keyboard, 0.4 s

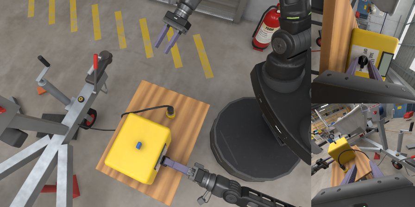R -43 774 570, -56 47 -68, -71 14 69, 46. L -30 898 103, -91 0 42, 0 -100 0, 35. Camera 963, -8 92 37, 100 9 0

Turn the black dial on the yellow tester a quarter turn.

L> a4 w1 x35
